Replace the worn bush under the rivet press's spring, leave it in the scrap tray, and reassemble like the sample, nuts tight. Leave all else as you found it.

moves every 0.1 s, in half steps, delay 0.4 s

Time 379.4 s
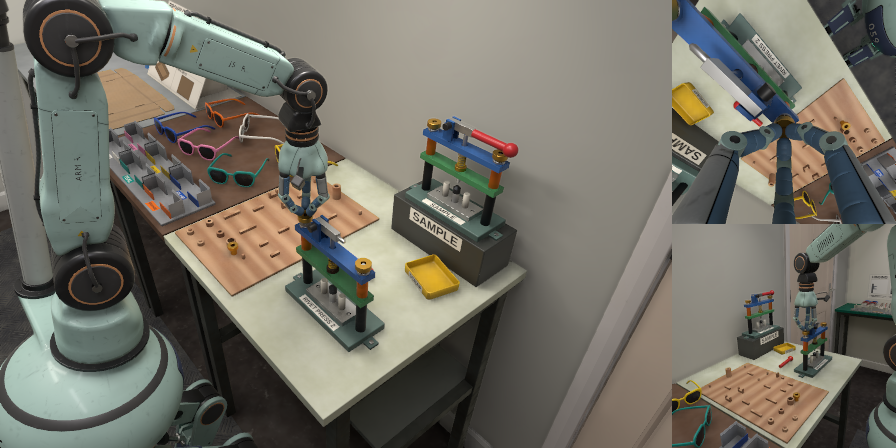C538 R486652452500600500432500573007t500488647i510505646m490506646e413556417

R500500500500620500500
R500500500500622500500
R500500500500620500500
R500500500500618500500
R500500500500618500500
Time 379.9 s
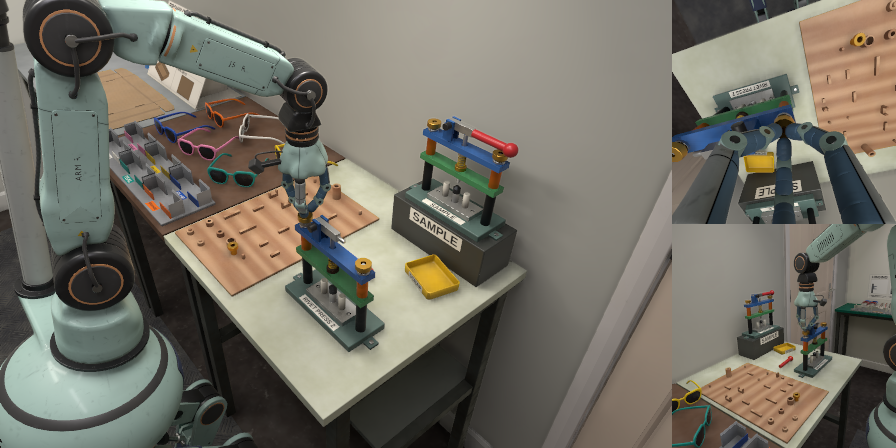C538 R486652452500600500536500593007t500488647i510505646m490506646e413556417

R500502500500620500500
R500502500500618500500
R500500500500622500500
R500500500500620500500
R500500500500620500500
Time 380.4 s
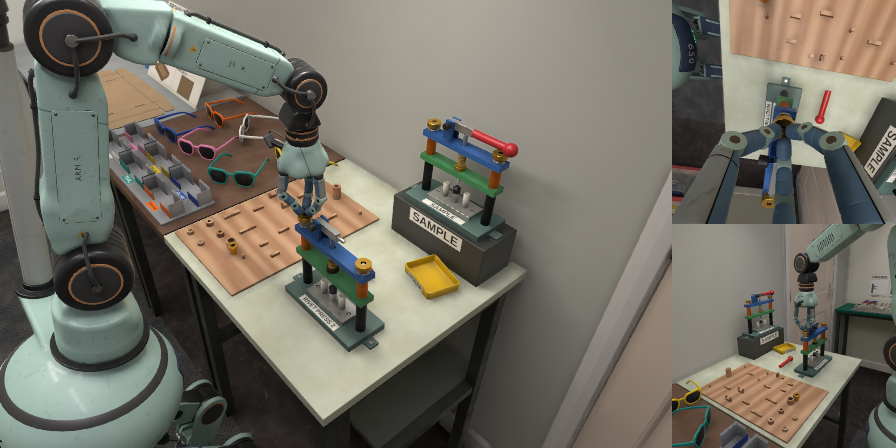C538 R486652452500600500598500521007t500488647i510505646m490506646e413556417

R500500500500620500500
R500500500498618499500
R500500500498620499500
R500500500500618500500
R500500500500622500500
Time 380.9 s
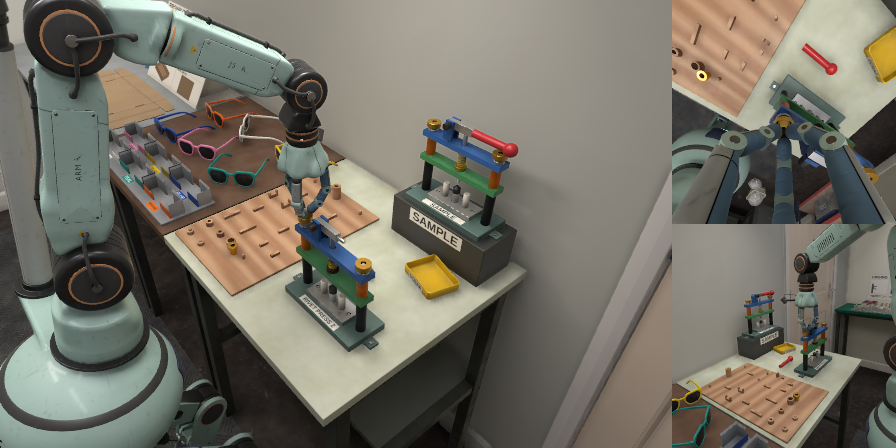C538 R486652452500600501552500415007t500488647i510505646m490506646e413556417

R500500500500618500500
R500502500500612500500
R498508499500570500500
R498516499498518499500
R500512500500454500500
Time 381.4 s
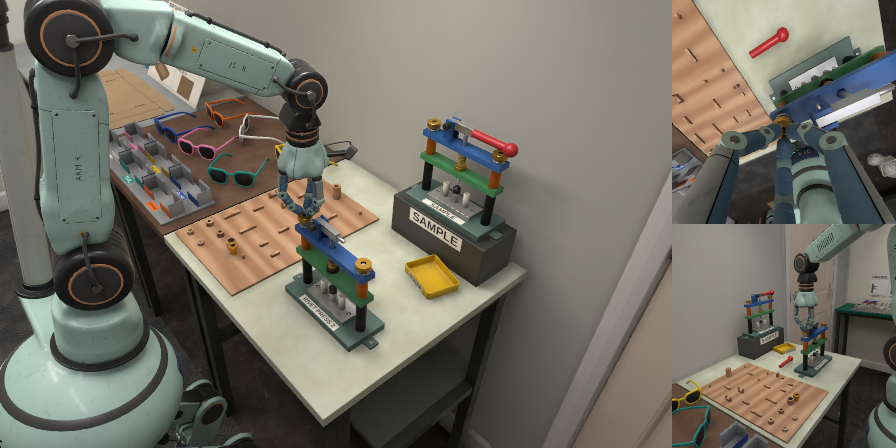C538 R486652452500600500456500410007t500488647i510505646m490506646e413556417

R498510499500406500500
R500510500500384500500t500499500
R500510500499378502500m501500501
R500510500499376502500
R500510500500380500500t500499501i501500501
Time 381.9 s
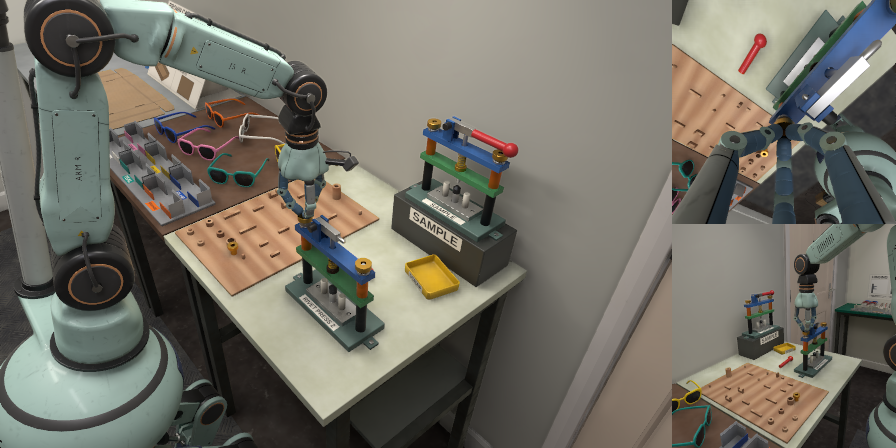C538 R486653452501600501449501414006t500489646i509506646m490506646e413556417

R500510500500378500500
R500510500500376500500i501500501
R500510500499378502500m500502501
R500510500499378502500
R500510500500378500500i502500501m500503501
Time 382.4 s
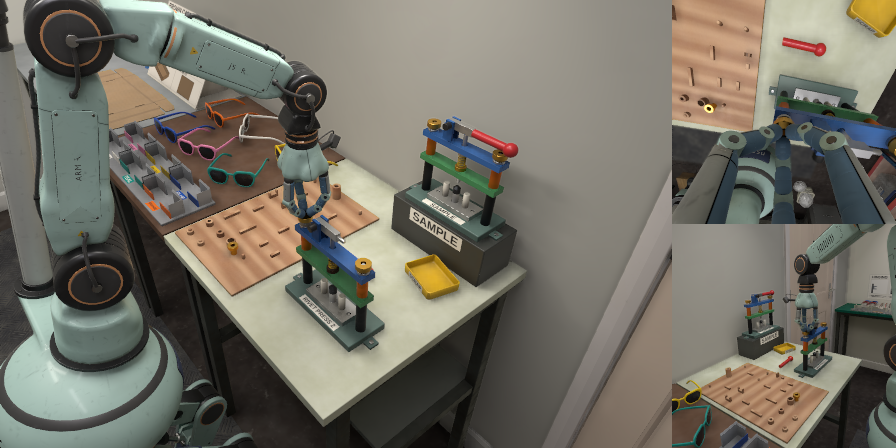C538 R486653452500600501555500416005t500489646i509506646m491504646e413556417

R500510500500380500500
R500510500500376500500
R502510501499376502500t500498501m499503501
R500510500499378502500m499504501
R500510500500378500500
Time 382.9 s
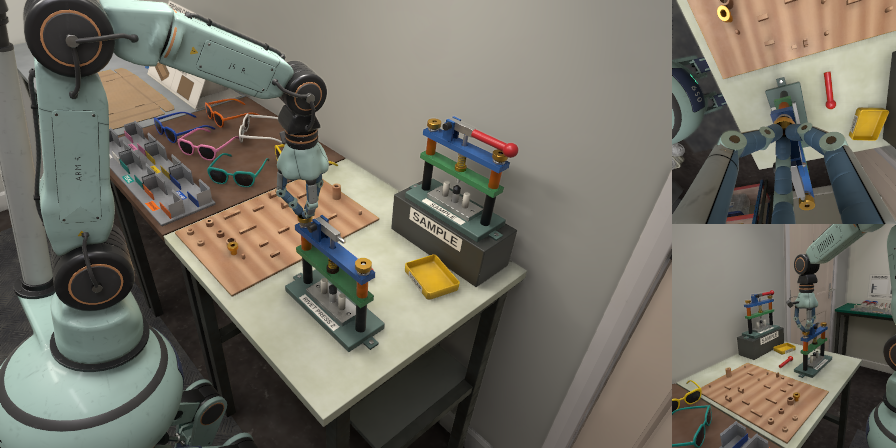C538 R486653452500600500600500501005t500489646i509506646m491504646e413556417

R500508500500378500500
R500508500500376500500t500498502i503500502
R500508500499376502500t500497502m499504502
R500508500499378502500m499504502
R502510501500376500500
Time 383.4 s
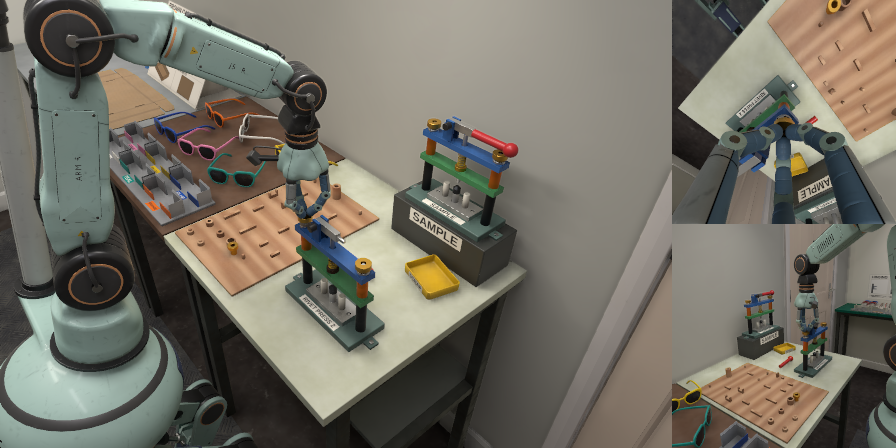C538 R486653452500600500533500594005t500490646i509506646m491505646e413556417

R500510500500378500500i504499501
R500510500500378500500
R500510500500378500500m498503501
R500508500500378500500t500496501
R500508500499386502500
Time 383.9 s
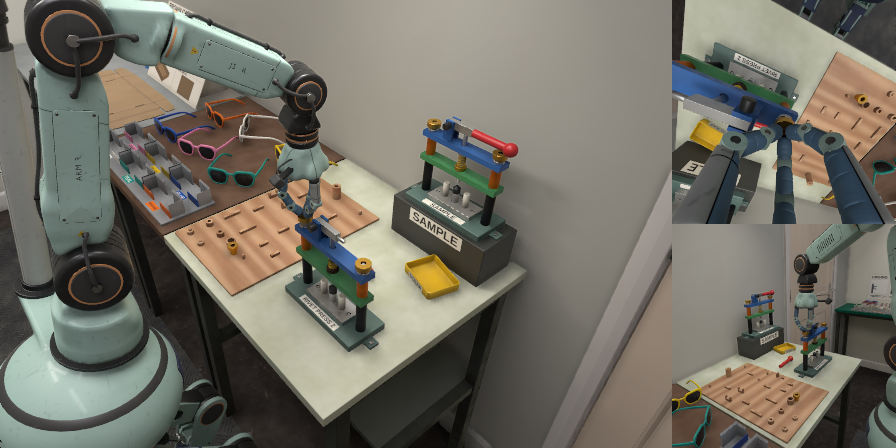C538 R486653452500600500429500570005t500490647i509506647m491506647e414556417

R500500500499428502500
R502492501500472500500i504501502
R502492501i502501501
Rt500502500i498501500m500498500
R500498500t500503499i497500499
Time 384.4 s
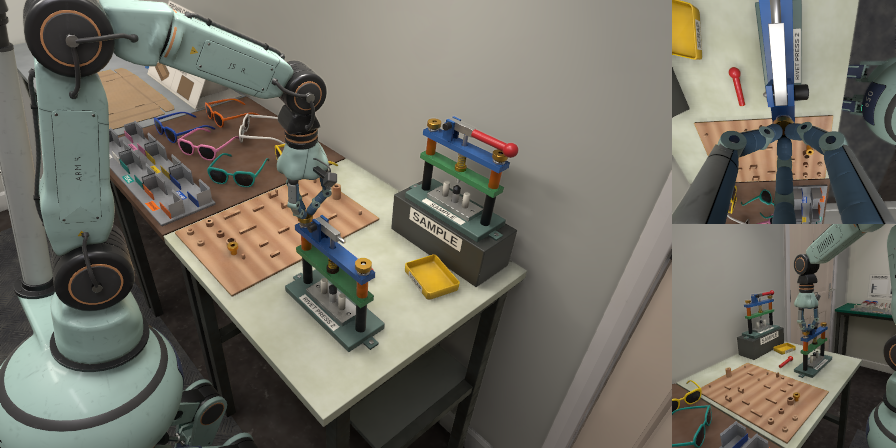C538 R485653452500600500402500482007t500488647i511504647m491507647e413556417

Rm501498499
Rm501499499
hold
hold
hold
hold
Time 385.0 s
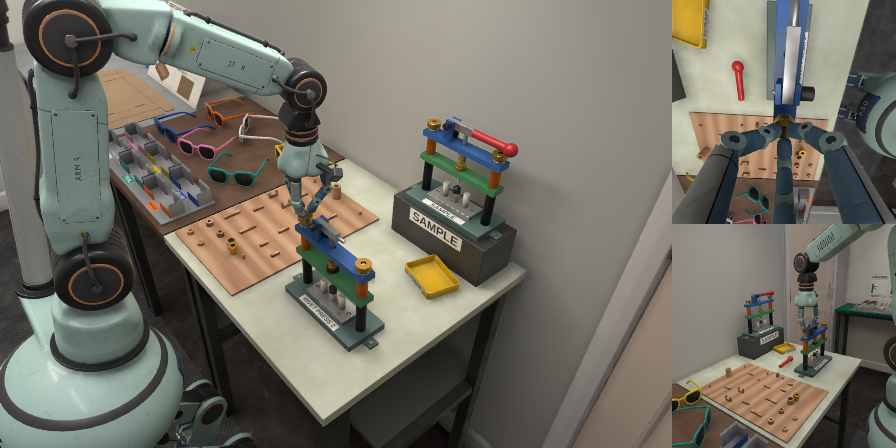C538 R486651452500600500402500479006t500489647i510505647m490506646e413556417

R500500500500504500500t500495500i504503500m496502500
R500500500500506500500t500484500i514509500m485508500
R500500500500508500500t500484500
R500500500500508500500
R500500500502508501500
R500500500502508501500t500499500
R500500500500508500500
R500502500500508500500
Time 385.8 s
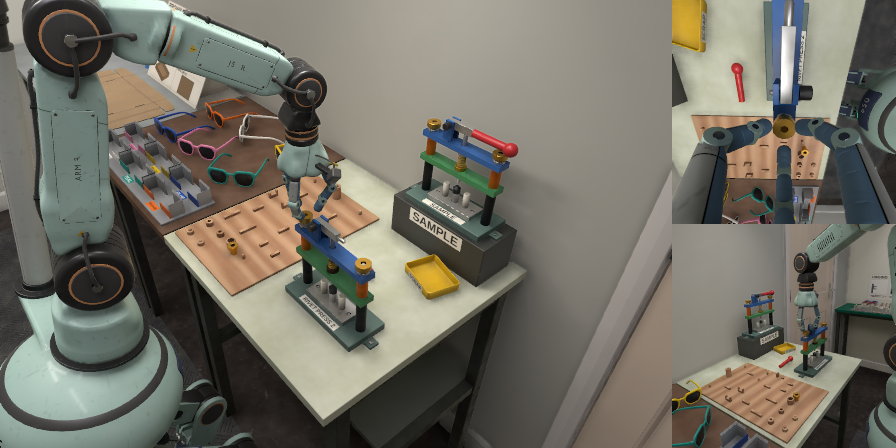C538 R486651452500600500401500484037t500473647i522513647m477513646e413556417

R500504500500506500500
R498508499500506500500
R498510499
R500510500500502500500
R502510501500502500500
